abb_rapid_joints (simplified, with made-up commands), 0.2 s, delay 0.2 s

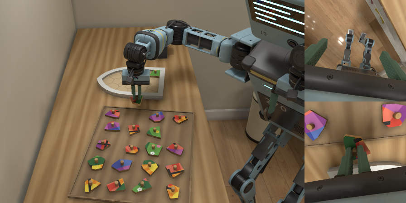R joints 124 85 -85 105 -88 96 -28, 434 -506 77, 1 0 -100, 75 -67 0, 11. L joints 139 27 -60 114 -58 115 -81, 350 107 289, 0 0 -100, 0 -100 0, 110. Torso joints 335. Base. Camera 1142 413 915, -52 -61 -60, -75 66 -1
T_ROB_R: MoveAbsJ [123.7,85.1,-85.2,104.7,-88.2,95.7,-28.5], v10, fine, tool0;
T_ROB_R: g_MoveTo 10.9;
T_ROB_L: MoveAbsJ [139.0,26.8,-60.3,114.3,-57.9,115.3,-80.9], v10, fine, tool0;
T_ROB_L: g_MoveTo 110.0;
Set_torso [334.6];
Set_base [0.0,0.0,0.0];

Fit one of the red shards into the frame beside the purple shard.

T_ROB_R: MoveAbsJ [123.6,99.0,-84.4,107.3,-87.9,96.7,-34.1], v300, fine, tool0;
T_ROB_R: g_MoveTo 6.7;
T_ROB_L: MoveAbsJ [139.3,26.7,-60.3,114.1,-57.8,115.4,-80.9], v10, fine, tool0;
Set_torso [333.3];
